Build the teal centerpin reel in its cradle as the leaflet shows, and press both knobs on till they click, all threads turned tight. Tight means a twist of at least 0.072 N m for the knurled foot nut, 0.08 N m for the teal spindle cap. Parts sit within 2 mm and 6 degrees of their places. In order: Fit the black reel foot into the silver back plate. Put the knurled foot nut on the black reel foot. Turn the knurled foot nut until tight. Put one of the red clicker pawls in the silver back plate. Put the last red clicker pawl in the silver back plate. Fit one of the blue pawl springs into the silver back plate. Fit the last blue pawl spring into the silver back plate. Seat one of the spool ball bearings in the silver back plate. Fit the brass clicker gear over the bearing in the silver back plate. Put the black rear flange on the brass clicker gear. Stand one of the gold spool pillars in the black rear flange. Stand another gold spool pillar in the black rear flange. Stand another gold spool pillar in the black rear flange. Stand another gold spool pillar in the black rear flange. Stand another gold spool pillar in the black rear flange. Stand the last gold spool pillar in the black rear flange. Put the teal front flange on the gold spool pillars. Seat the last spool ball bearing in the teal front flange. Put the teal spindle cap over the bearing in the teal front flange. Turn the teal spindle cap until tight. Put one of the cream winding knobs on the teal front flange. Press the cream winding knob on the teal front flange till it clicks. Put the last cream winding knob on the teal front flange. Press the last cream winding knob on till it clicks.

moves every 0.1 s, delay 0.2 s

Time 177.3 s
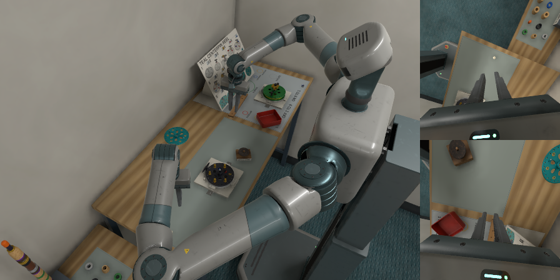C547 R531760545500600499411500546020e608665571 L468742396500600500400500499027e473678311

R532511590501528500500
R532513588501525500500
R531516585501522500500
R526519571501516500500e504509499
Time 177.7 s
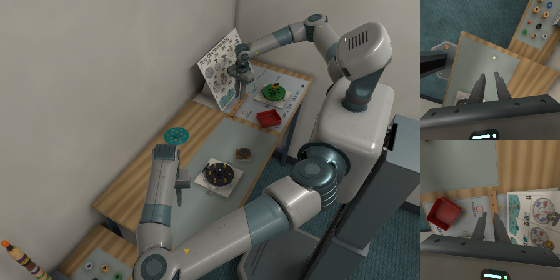C547 R541763573500600499431501572020e621666572 L468742396500600500400500499027e473678312

R519521551501511500500e497510499
R511518530e493507499
R506512514501503500500
hold
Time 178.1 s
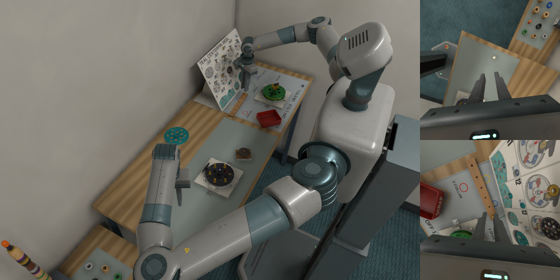C547 R550769597500600499447501585020e625669572 L468742397500600500400500499027e473677312

hold
hold
hold
hold
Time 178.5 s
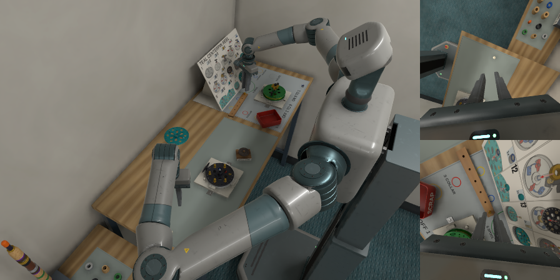C547 R551772601500600500449500586020e624670572 L468742396500600500400500499027e473678312

hold
R499498497
hold
R499498497
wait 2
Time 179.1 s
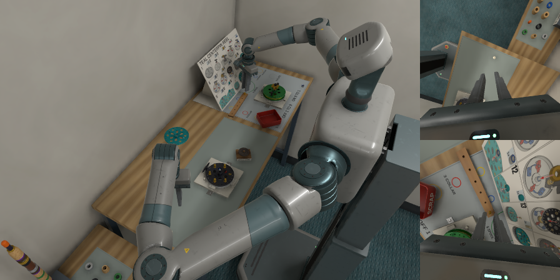C547 R551772601500600500449500586020e624670572 L468742396500600500400500499027e473678312

hold
R501504499
R501510498
R501516498
R501518499
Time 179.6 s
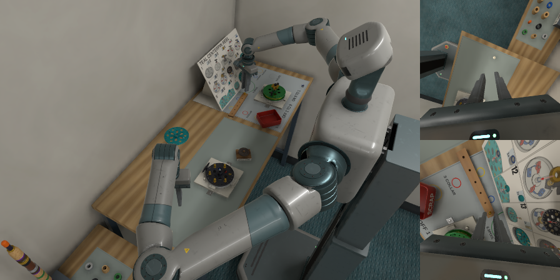C547 R551773600500600500449500586020e623670572 L468742396500600500400500499027e473678312

R501519499
R501517500
hold
R501506499501500501480
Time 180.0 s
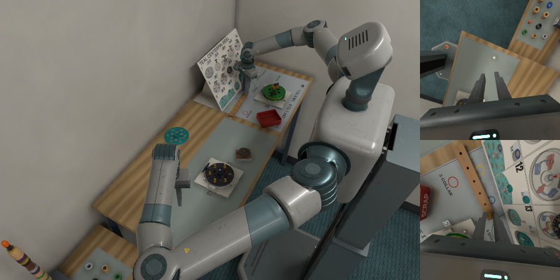C547 R551779600500600500449500586020e622673572 L468742396500600500400500499027e473678312

hold
hold
R501499499500500500500
R501498499
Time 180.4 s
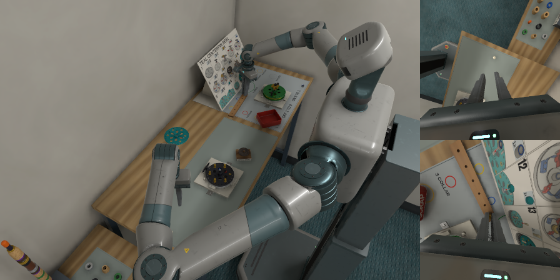C547 R551781600500600501449499586007e621674572 L468742396500600500400500499027e473678312

R500490497500499500500
R499480492500497500500
R496468475500493500500
R493461456500489500500
R489461436500484500500
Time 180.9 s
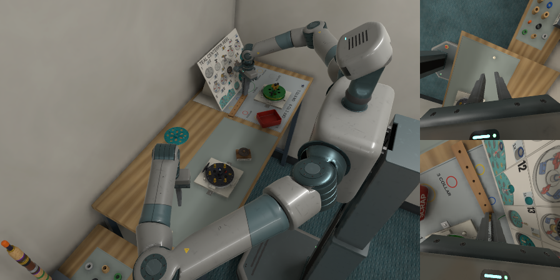C547 R550779600500600500448499586007e622673572 L468742396500600500400500499027e473678312

R487464423500481499500e501484501
R485469415499477499500e493485501
R484474411499474499500e482489500
R485478409499472499500e477491500
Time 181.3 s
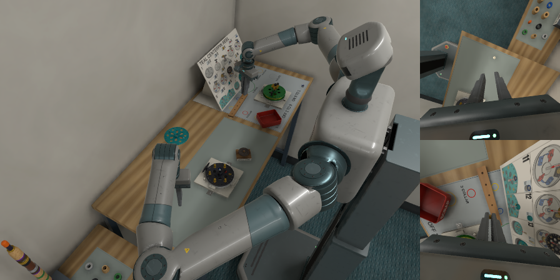C547 R547768584499600501437499577007e626668572 L468742396500600500400500499027e473677312

R485481408499470499500e467494498
R485483408499469500500e461494497
R485485407499468500500
R484488407499467500500
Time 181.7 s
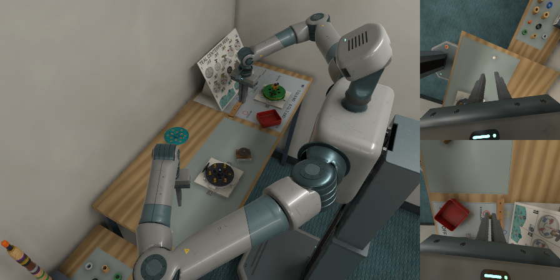C547 R542761556500600501417499556007e621665572 L468742396500600500400500499027e473678312

R484490407499467500500
R484491407499467499500e429498483
R485493407499467500500
R485495407500468500500
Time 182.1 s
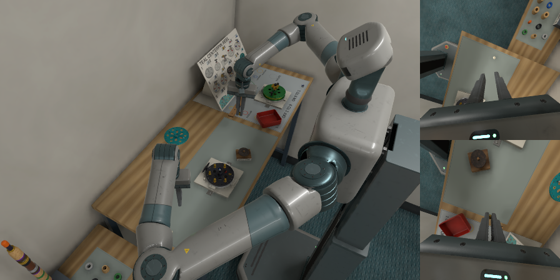C547 R536757528500600501403500524007e605664570 L468742396500600500400500499027e473678312

R485497407500469500500
R485499407499471500500e416506455
R485503407499472500500e417506449
R485507408499475500500
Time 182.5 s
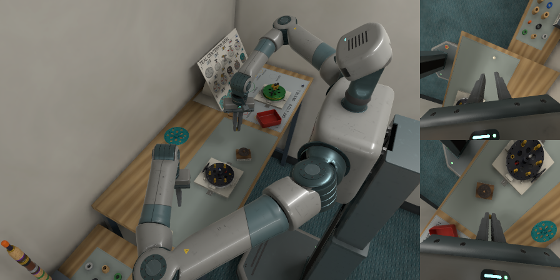C547 R531755499500600501401500490007e581664563 L468742396500600500400500499027e473678312

R486514411499477500500
R487526422499481500500
R490538437499484500500
R495542459
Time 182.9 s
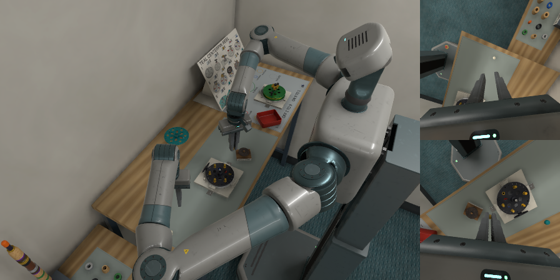C547 R525757471500600501407501462007e555667546 L468742396500600500400500499027e473678312

R498538479
R500525492
R501513498500499501500
hold
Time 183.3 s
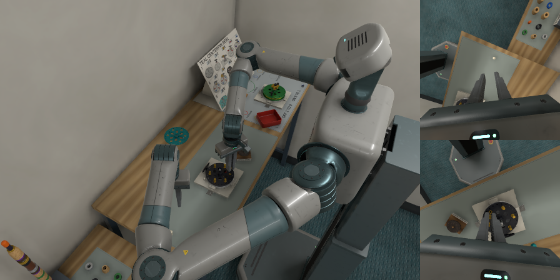C547 R522769454501600501413501450007e544677533 L468742396500600500400500499027e473678312

hold
hold
hold
hold
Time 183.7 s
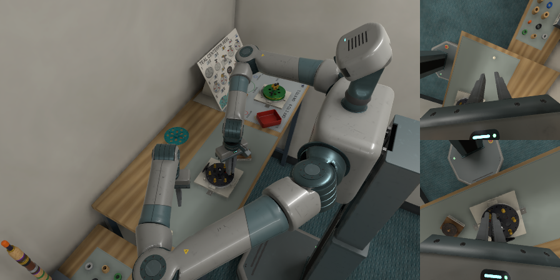C547 R522772454500600500414500449007e543680532 L468742396500600500400500499027e473678312

hold
R502499502
R502499503
hold
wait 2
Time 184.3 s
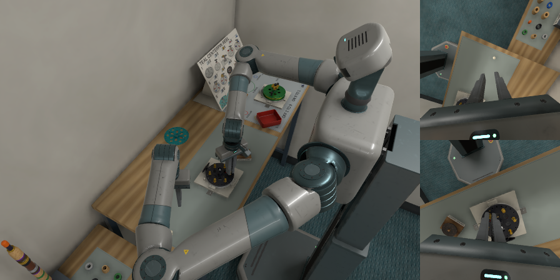C547 R522772454500600501414500449007e544680532 L468742396500600500400500499027e473678312

hold
R502501500
R502503499
R502506499
R502508500
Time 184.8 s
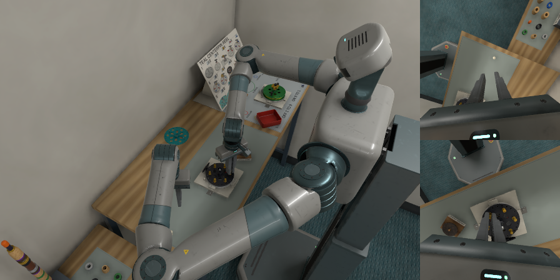C547 R522772455500600501414500449007e544680532 L468742396500600500400500499027e473678312

R502507500
hold
hold
hold
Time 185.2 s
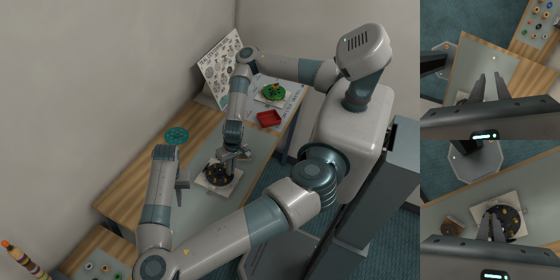C547 R522775454500600501414500449007e544681532 L468742396500600500400500499027e473678312

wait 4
R502499500
hold
hold
R502499500500500500510
R502499500500500500507
hold
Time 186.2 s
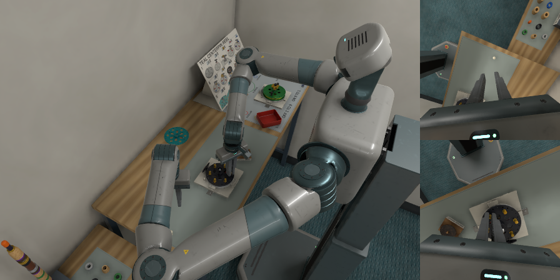C547 R522775454500600501414500449007e544682532 L468742396500600500400500499027e473678312

hold
R501494500
R501484500
R498468503500502500500e499475505
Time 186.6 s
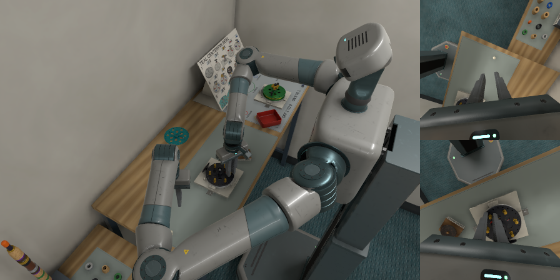C547 R523775454500600501414500449014e544682532 L468742396500600500400500499027e473678312

R494450508500504500500e501463509
R481447521500511500500e508460517
R464459538500521500500e515469522
R448477554500532500525e520481525
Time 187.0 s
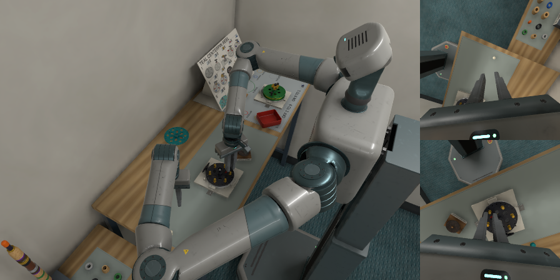C547 R521765455500600501413500451014e544676533 L468742396500600500400500499027e473678312

R439491564499540500500e520494522
R435501568499546500500e516503516
R434506569500551501500e511508510
R435511569500553501500e504511503
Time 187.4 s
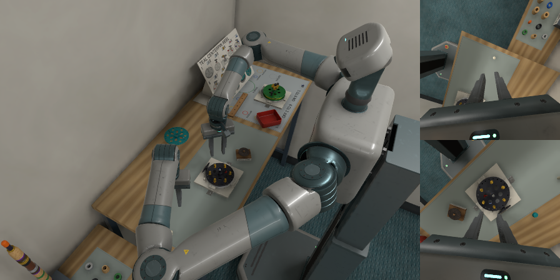C547 R506757471501600500402501483039e549668540 L468742396500600500400500499027e473678312

R435514569501554501500
R435517568501553501500
R434519568501552501500
R438521565501547501500
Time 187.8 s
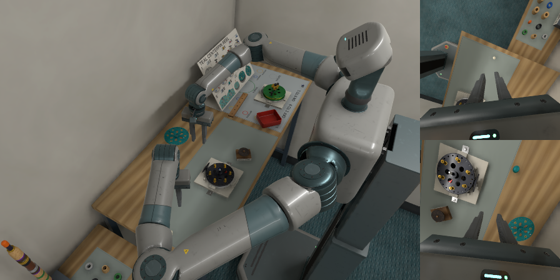C547 R485761492501600499408501538039e551671542 L468742396500600500400500499027e473678311

R443524560501539502500
R451525552501531502500
R465526538501521502500
R479524524501513501500
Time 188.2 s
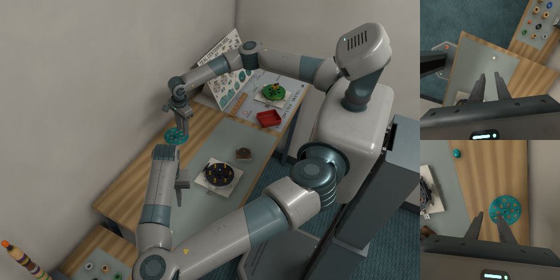C547 R465767512501600499436502577039e546677535 L468742396500600500400500499027e473678311

R491518511
hold
R500504501501501501500
hold
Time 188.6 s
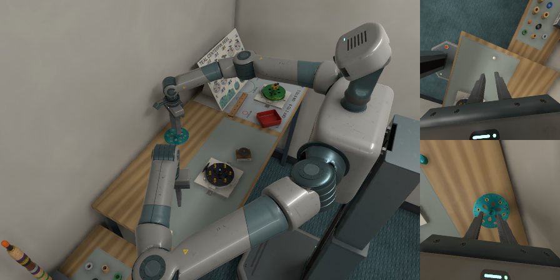C547 R458774520501600499449501586039e540683527 L468742396500600500400500499027e473678311

hold
hold
R501503501
R500508501
R500514501
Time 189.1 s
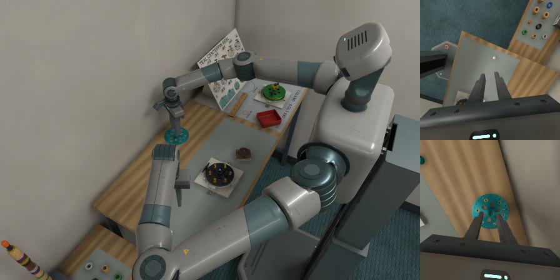C547 R458775521500600500449500586039e540684526 L468742396500600500400500499027e473678311

R501516501
R501517500501500501500
R502516500
R502511500
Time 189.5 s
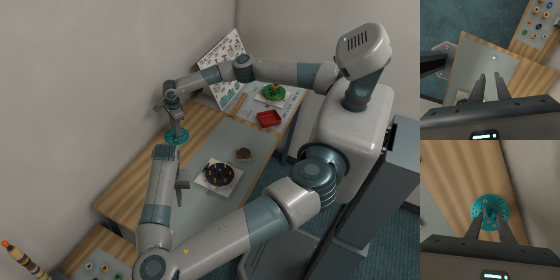C547 R457779521500600499449501586039e539686524 L468742396500600500400500499027e473678311

R502505501501500500461
hold
R502499500500500500500
R502499500
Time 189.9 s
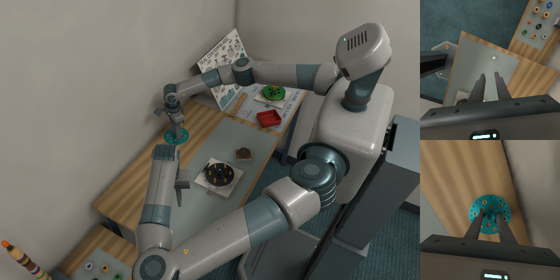C547 R457783521500600500449500586039e539688523 L468742396500600500400500499027e473678311

hold
hold
R502497500
R502489500
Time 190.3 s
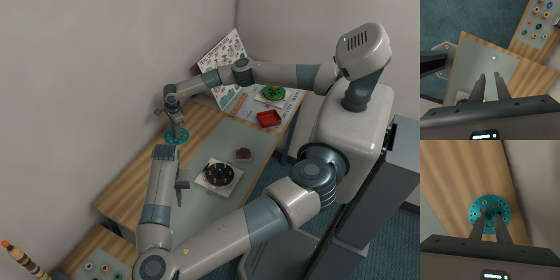C547 R457783521500600500449500586027e539688522 L468742396500600500400500499027e473678311

R503478498
R512466488
R523459474
R537461458
R548466445499499500500
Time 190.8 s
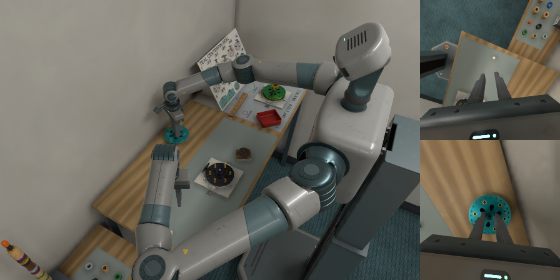C547 R458778520500600501449499586027e540685525 L468742396500600500400500499027e473678312

R556473436e517478525
R561478430499499499500
R563480427
R564483426
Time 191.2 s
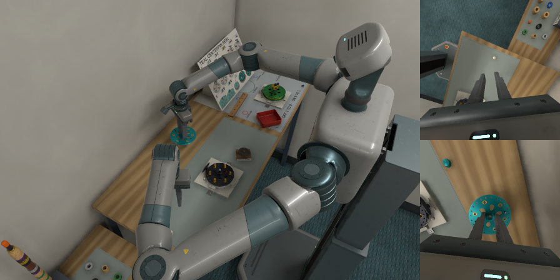C547 R470768505499600501449498586027e547677536 L468742396500600500400500499027e473678311

R564485426499499499500
R564488426
R563491427e485499483
R561495429
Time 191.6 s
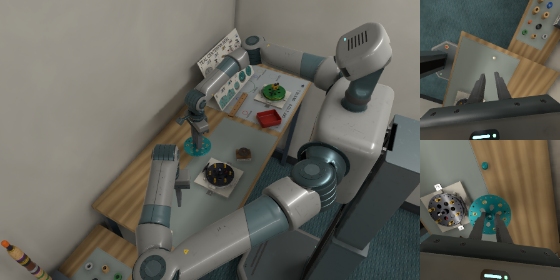C547 R488762483499600501448499586027e548672539 L468742396500600500400500499027e473678311

R550502441
R537509458
R522511476
R512508489
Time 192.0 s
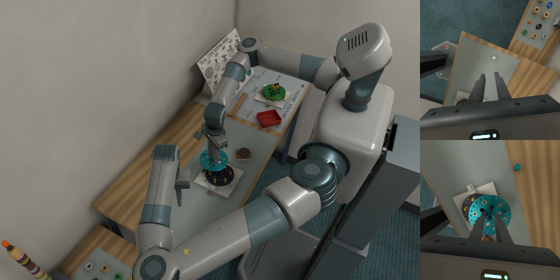C547 R506760461499600501448499585027e544673534 L468742396500600500400500499027e473678312

hold
hold
hold
hold
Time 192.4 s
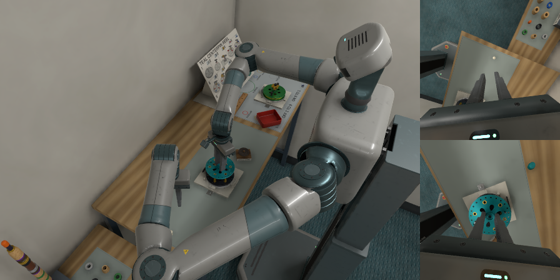C547 R511763455500600500448500585027e542676531 L468742396500600500400500499027e473678312

R501501499
R500504499
R500507500
R501508500
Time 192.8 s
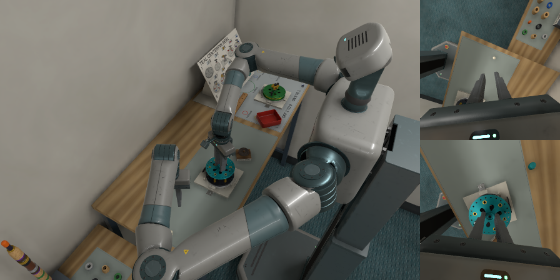C547 R511764454500600500448500585027e542676531 L468742396500600500400500499027e473678312

R501509500
R502510500
R502510500
R502510501
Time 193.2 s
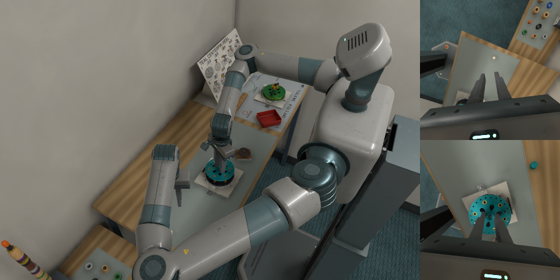C547 R511767454500600500448500585027e542678530 L468742396500600500400500499027e473678312

R501510500
R501509500
R501506500
hold
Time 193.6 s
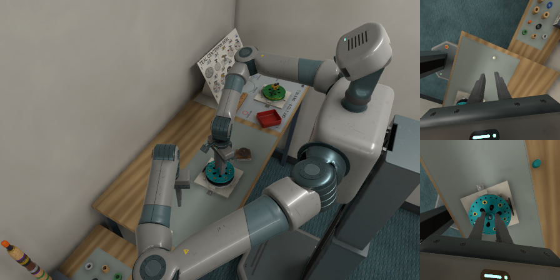C547 R511770454500600500448500585027e542680530 L468742396500600500400500499027e473678312

hold
hold
R501500500500500500510
R501500500500500500506
hold
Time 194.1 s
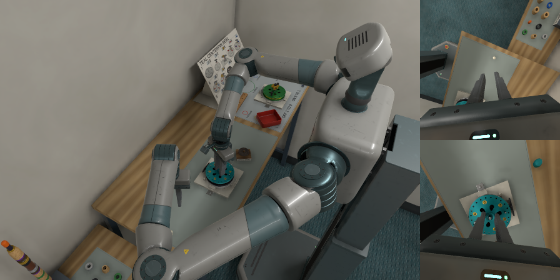C547 R511771454499600500448499585027e542681530 L468742396500600500400500499027e473678312

hold
R502494501
R502485501
R502469502
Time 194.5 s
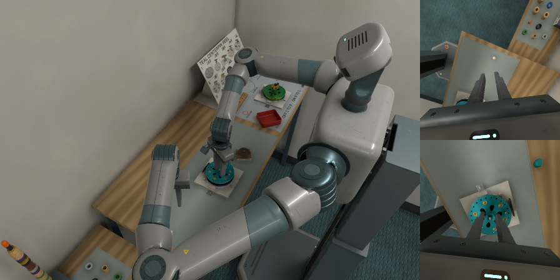C547 R511771454500600500448500585033e542681530 L468742396500600500400500499027e473678312

R503450504500501500500e500467507
R509442518500504500500e510461519
R519447540500508500500e528463537
R530461561500513500500e548471554
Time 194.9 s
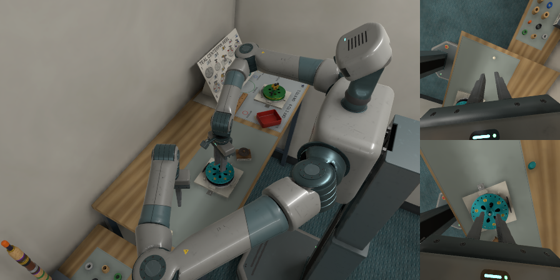C547 R511762455499600500448499586033e542677531 L468742396500600500400500499027e473678312

R538474574500517500500e563479562
R542483579500520500495e572486561
R545489580500522499500e579489558
R546493580500523499500e585492552
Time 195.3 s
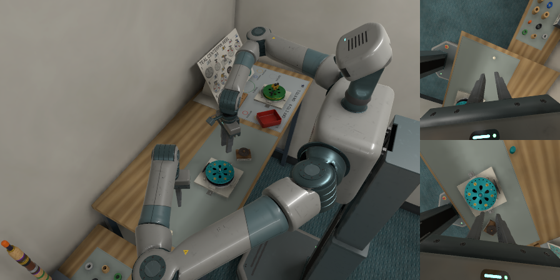C547 R519749473499600500460499592033e554666545 L468742396500600500400500499027e473678312

R548496579500524499500
R549497579500526499500
R550499579501527500500
R552500578501529500500e599498525
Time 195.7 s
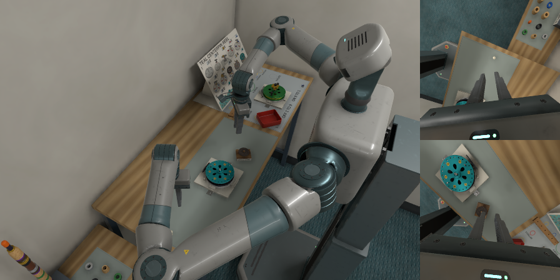C547 R533747498499600500484500599028e580663562 L468742396500600500400500499027e473678311

R552502577501529500500e598497517
R553502576500530499500
R554503575500531499500
R555504575501531499500
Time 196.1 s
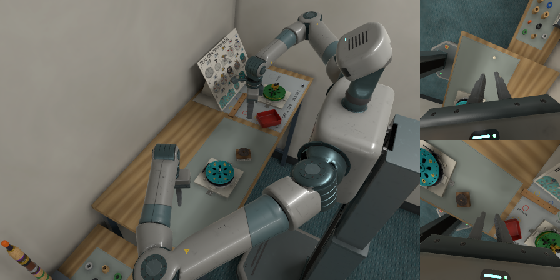C547 R549747522499600500515500599028e612663572 L468742396500600500400500499027e473678311

R556505574501532500500
R557506573501532500500
R558507572501532500500
R559508571501531500500
